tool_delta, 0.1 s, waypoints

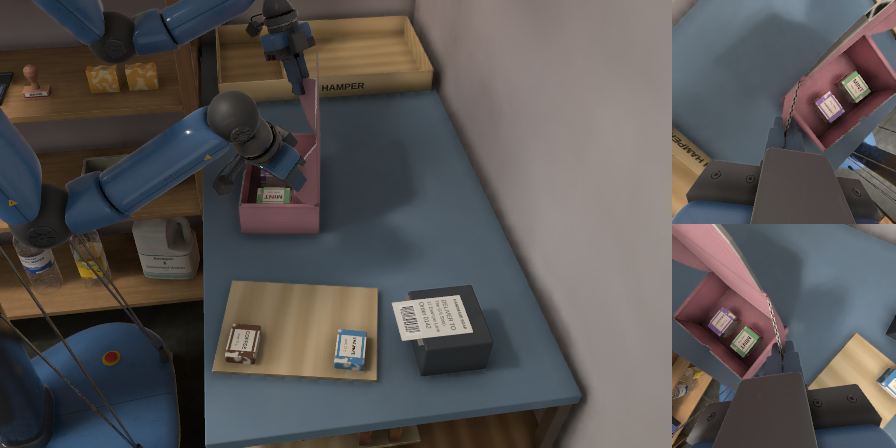R -58 735 875, 36 85 38, 75 -1 -67, 6. L -58 736 1172, 28 91 -29, -74 1 -67, 6. Base. Camera 902, 1 69 72, 100 -2 0

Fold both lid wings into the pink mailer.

R501481503481502527494 L502518502515502470494 B500501500
